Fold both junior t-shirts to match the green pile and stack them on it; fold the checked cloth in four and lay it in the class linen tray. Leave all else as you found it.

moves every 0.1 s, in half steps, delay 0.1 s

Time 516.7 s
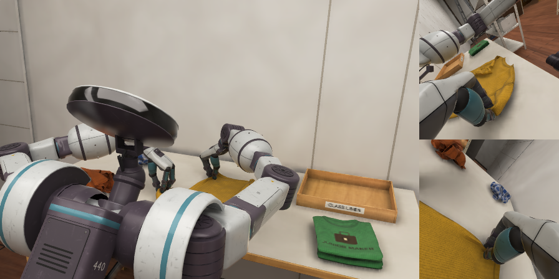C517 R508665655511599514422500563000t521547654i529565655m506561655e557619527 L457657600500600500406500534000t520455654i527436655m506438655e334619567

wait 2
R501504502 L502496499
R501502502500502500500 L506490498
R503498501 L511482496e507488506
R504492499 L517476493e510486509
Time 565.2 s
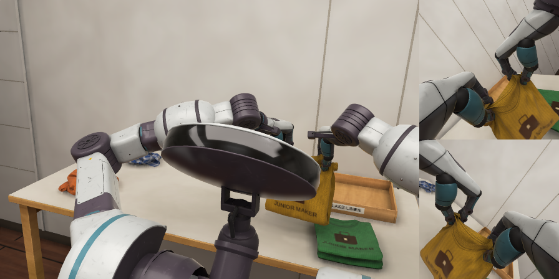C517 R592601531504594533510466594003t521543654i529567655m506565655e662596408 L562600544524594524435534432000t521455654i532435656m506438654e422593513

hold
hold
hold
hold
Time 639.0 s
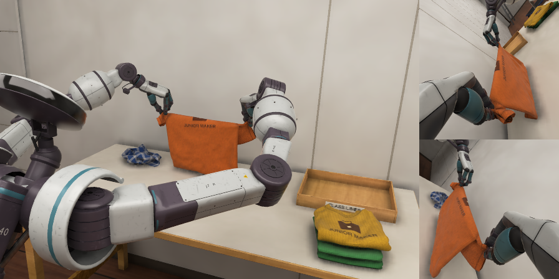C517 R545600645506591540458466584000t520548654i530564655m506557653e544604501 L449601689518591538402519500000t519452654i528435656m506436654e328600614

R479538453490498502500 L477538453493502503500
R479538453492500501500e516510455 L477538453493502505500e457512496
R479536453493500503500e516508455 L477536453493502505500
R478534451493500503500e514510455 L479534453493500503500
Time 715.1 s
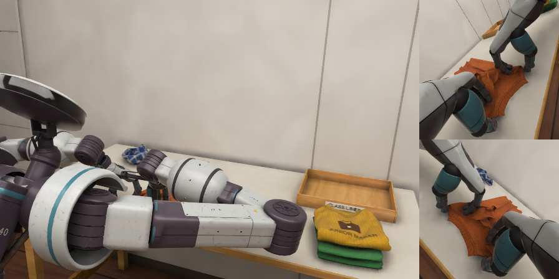C517 R458664565500600499513501599039t521528653i530588654m506588654e551626477 L425665584500600499418499443040t521473653i530412654m506412654e293623605

R501504508i500496500 L506506504i500504500
R501504508t500503500i500496500m500496500 L506506504t500496500i500504500m500504500
R500504506t500503500i500496500m500496500 L506504504t500497500i500504500m500504500
R500506506i500496500m500496500 L506504504t500497500i500504500
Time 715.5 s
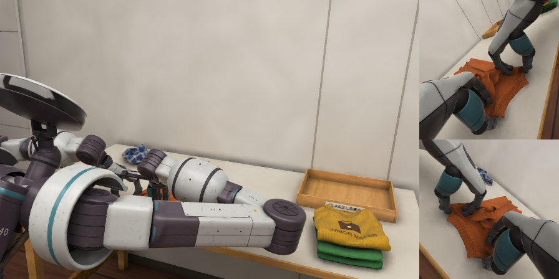C517 R458664567500600499513501599029t521532653i530582654m506582654e551626478 L426665584500600499418499443029t521467653i530417654m506418654e294624605

R501506508t500503500i500496500m500496500 L506506504t500496500i500504500m500503501
R501506508t500503501i500497501m500496501 L507506506t500496500i500503500m500503501
R500504506t500503501i500497501m500497501 L507504506t500496500i500503501m500503501
R500506506t500504500i500497501m500497501 L506506504t500496500i500503501m500503501
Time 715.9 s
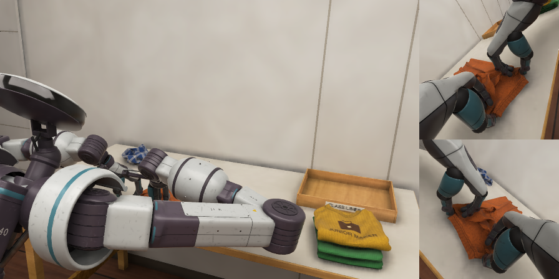C517 R458665569500600499513501599020t522535653i530576654m506576654e551626479 L427665585499600499418499443019t522463653i530423654m506424654e296624606

R502506506t500506499i500495500m500496500 L506506504t500496500i500503501m500503501
R501506504t500506499i500495500m500496500 Lt500496500i500504500m500504501
Ri500495500m500496501 L501506502t500496500i500505500m500504501
Rt500504500i500495500m500496501 Lt499495500i500505500m500504500
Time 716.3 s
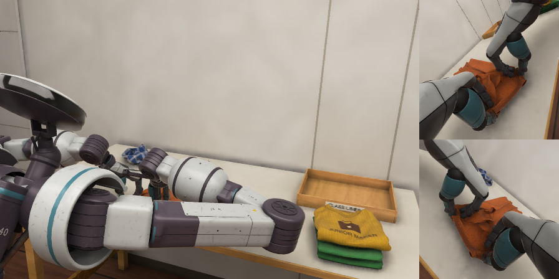C517 R458665570500600499513501599009t522541653i530570655m506571654e550626479 L428665586499600499418499443010t522459653i530428654m506429654e297624606

Ri500495500m500496500 Lt499495500i500505500m500505500
Rt499504500i500494500m500495500 L500504500t499495500i500505500m500505500
Rt499504500i500494499m500495500 Lt499494500i500506500
Rt499505500m500495500 Lt499494500i500506500m500505500
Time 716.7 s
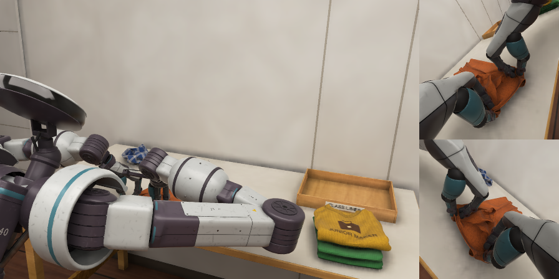C517 R458664570500600499513501599001t522544653i530565655m506566654e550626480 L428664586499600499417499444002t522456654i530433655m506433655e297624606

Rt500505500m500495500 Lt500492499i500506499m500505500
Rt500503499m500499499 Lt500492498i500506498m500502499
Rt501511497i499492498m500497499 Lt501482494i499512495m500505497
Rt502519494i499487495m501494497 Lt502474491i499517493m500508496
Rt503524491i499483493m501492496 Lt502473490i499519492
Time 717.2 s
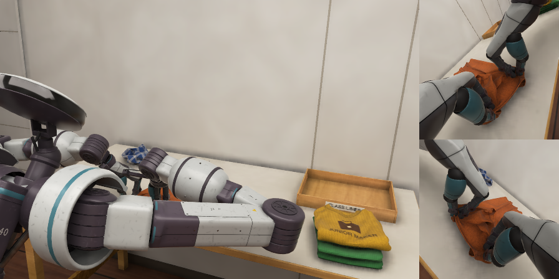C517 R458665570500600499513501599000t521545654i530563655m506563654e550626480 L428664586499600499417499444000t522454655i530435656m506436654e297624606

hold
Lm501506497
Li498518493
hold
hold
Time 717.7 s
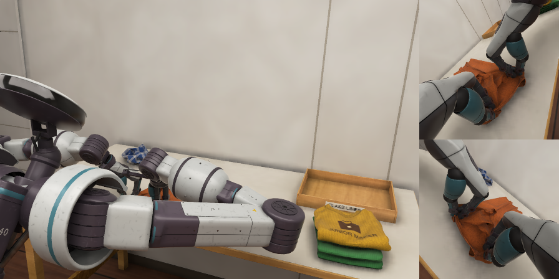C517 R458665570500600499513501599000t521546653i531562655m506562654e550626480 L428665586499600499418499443000t522453654i532436655m506438654e297624606

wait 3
Rt503523492
hold
R500498500 L501496502
R501488502 L502486506
R504474505i498485494 L506474509501500502500
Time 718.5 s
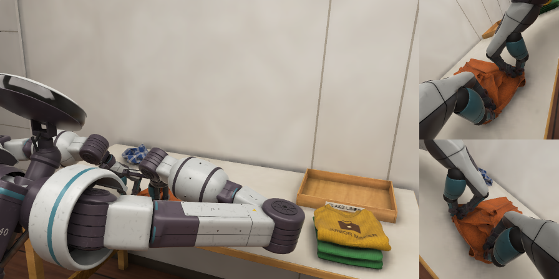C517 R458664569500600498513502599000t521546653i531562655m506562654e550626480 L428664586499600499418499443000t521453654i533438655m506438654e297624606

R506464509498500501500 L509464511
R510454513496500501500m500493497 L511456517499500503500
R512450519496500501500 L513450521497500503500
R514448524496500501500 L517446526497500503500e522464511
